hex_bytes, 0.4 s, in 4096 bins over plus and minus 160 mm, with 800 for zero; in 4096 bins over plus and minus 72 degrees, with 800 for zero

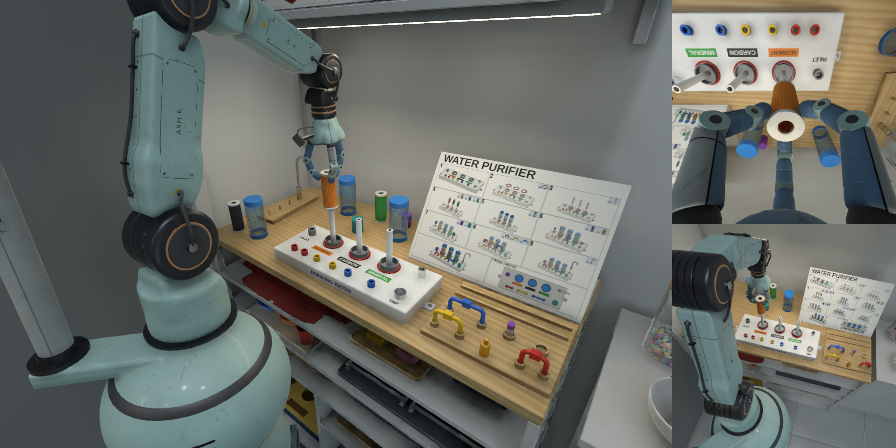R -38 348 903, 1 100 1, -31 0 95, 33, tips 0 -23 146, 23 13 146, -20 12 146. Base. Camera 591, -3 48 88, 100 5 0

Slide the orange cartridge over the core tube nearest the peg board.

8057EC882800800800DED800800800800800800800800800800800800
